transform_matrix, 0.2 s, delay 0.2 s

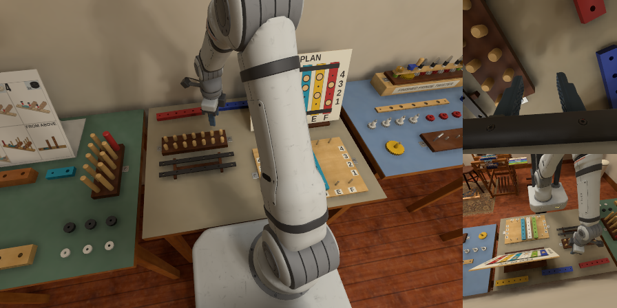R 572 106 54, 4 -1 -100, 94 -35 4, 42. Base. Camera -7 138 675, 55 -9 -83, -16 -99 0
matrix: 0.348 0.937 0.038 0.572 0.937 -0.348 -0.012 0.106 0.002 0.040 -0.999 0.054; gripper: 0.042
base: 0.000 0.000 0.000

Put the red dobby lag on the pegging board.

matrix: 0.078 0.995 0.054 0.629 0.997 -0.079 0.007 0.185 0.012 0.053 -0.999 0.054
